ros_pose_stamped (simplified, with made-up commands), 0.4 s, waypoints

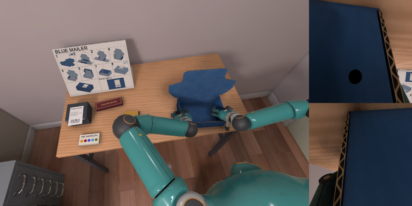R 517 -99 33, 71 -4 -71, 7 100 1, 23, tips 0 -17 143, 12 26 146, -12 20 146. L 539 128 26, 74 -2 -67, 2 100 0, 3, tips 0 12 144, 12 -8 144, -12 -8 146. Base. Camera 103 294 880, 52 -3 -85, -14 -99 -5
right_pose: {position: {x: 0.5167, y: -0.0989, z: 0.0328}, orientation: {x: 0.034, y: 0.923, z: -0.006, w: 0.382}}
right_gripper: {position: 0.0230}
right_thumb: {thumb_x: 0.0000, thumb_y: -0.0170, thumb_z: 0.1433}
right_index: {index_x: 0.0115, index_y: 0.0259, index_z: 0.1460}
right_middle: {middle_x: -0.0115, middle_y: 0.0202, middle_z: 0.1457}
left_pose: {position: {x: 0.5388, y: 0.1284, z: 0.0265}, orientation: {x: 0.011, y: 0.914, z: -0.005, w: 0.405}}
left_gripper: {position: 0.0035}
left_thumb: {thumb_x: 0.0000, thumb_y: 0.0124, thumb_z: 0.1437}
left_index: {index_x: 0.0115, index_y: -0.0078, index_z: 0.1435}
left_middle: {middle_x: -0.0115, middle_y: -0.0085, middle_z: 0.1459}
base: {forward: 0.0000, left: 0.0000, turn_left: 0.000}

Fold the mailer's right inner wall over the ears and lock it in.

right_pose: {position: {x: 0.5177, y: -0.1026, z: 0.0313}, orientation: {x: 0.036, y: 0.924, z: -0.011, w: 0.382}}
right_gripper: {position: 0.0056}
right_thumb: {thumb_x: 0.0000, thumb_y: -0.0090, thumb_z: 0.1412}
right_index: {index_x: 0.0115, index_y: 0.0161, index_z: 0.1438}
right_middle: {middle_x: -0.0115, middle_y: 0.0095, middle_z: 0.1432}
left_pose: {position: {x: 0.5386, y: 0.1298, z: 0.0177}, orientation: {x: 0.009, y: 0.907, z: -0.003, w: 0.420}}
left_gripper: {position: 0.0000}
left_thumb: {thumb_x: 0.0000, thumb_y: -0.0089, thumb_z: 0.1324}
left_index: {index_x: 0.0115, index_y: 0.0035, index_z: 0.1381}
left_middle: {middle_x: -0.0115, middle_y: 0.0108, middle_z: 0.1361}
base: {forward: 0.0000, left: -0.0001, turn_left: 0.000}
